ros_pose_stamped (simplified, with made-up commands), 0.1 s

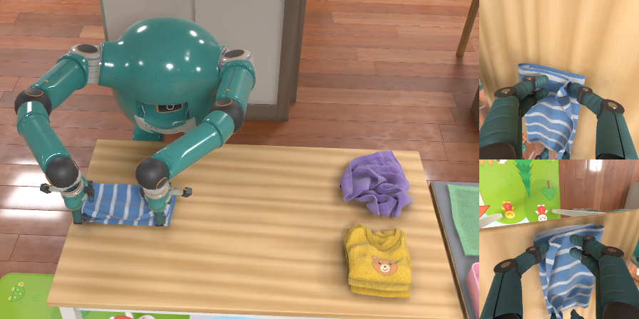R 597 -147 809, -39 -1 -92, -92 0 39, 33, tips 0 -26 146, 12 24 147, -12 24 147. L 596 58 812, -39 0 -92, 92 1 -39, 33, tips 0 26 146, 12 -24 147, -12 -25 146. Base. Camera 1665 271 1993, -73 -1 -68, -3 100 2
right_pose: {position: {x: 0.5973, y: -0.1475, z: 0.8095}, orientation: {x: 0.692, y: -0.693, z: -0.139, w: 0.144}}
right_gripper: {position: 0.0326}
right_thumb: {thumb_x: 0.0000, thumb_y: -0.0256, thumb_z: 0.1457}
right_index: {index_x: 0.0115, index_y: 0.0241, index_z: 0.1467}
right_middle: {middle_x: -0.0115, middle_y: 0.0240, middle_z: 0.1466}
left_pose: {position: {x: 0.5963, y: 0.0580, z: 0.8117}, orientation: {x: -0.690, y: -0.696, z: 0.137, w: 0.141}}
left_gripper: {position: 0.0332}
left_thumb: {thumb_x: 0.0000, thumb_y: 0.0259, thumb_z: 0.1458}
left_index: {index_x: 0.0115, index_y: -0.0244, index_z: 0.1466}
left_middle: {middle_x: -0.0115, middle_y: -0.0245, middle_z: 0.1464}
base: {forward: 0.0000, left: 0.0000, turn_left: 0.000}

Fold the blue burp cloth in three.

right_pose: {position: {x: 0.5989, y: -0.1474, z: 0.8108}, orientation: {x: 0.694, y: -0.695, z: -0.132, w: 0.137}}
right_gripper: {position: 0.0346}
right_thumb: {thumb_x: 0.0000, thumb_y: -0.0265, thumb_z: 0.1461}
right_index: {index_x: 0.0115, index_y: 0.0256, index_z: 0.1466}
right_middle: {middle_x: -0.0115, middle_y: 0.0249, middle_z: 0.1467}
left_pose: {position: {x: 0.5984, y: 0.0578, z: 0.8127}, orientation: {x: -0.692, y: -0.698, z: 0.130, w: 0.134}}
left_gripper: {position: 0.0346}
left_thumb: {thumb_x: 0.0000, thumb_y: 0.0271, thumb_z: 0.1459}
left_index: {index_x: 0.0115, index_y: -0.0252, index_z: 0.1464}
left_middle: {middle_x: -0.0115, middle_y: -0.0255, middle_z: 0.1464}
base: {forward: 0.0001, left: 0.0000, turn_left: 0.000}
